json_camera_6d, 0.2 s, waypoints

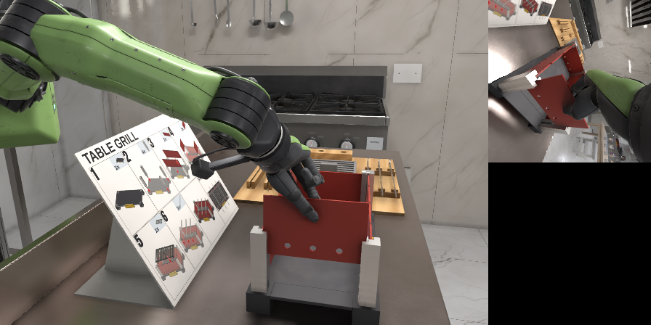R 104 74 650, 55 82 17, 16 -31 94, 0, tips 16 40 124, 24 53 125, 6 52 125, -10 41 58. Base. Camera 1318, -2 -95 -30
{"arm": {"position": [0.104, 0.074, 0.650], "rotation": [-0.817, 0.490, 0.304, 0.163, -0.309, 0.937], "gripper": 0.000, "thumb": [0.016, 0.040, 0.124], "index": [0.024, 0.053, 0.125], "middle": [0.006, 0.052, 0.125], "ring": [-0.010, 0.041, 0.058]}, "base": [0.000, 0.000, 0.000]}

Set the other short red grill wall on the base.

{"arm": {"position": [0.105, 0.112, 0.662], "rotation": [-0.818, 0.484, 0.312, 0.173, -0.311, 0.935], "gripper": 0.000, "thumb": [0.018, 0.058, 0.117], "index": [0.022, 0.044, 0.122], "middle": [0.005, 0.043, 0.120], "ring": [-0.010, 0.041, 0.058]}, "base": [0.000, 0.000, -0.001]}
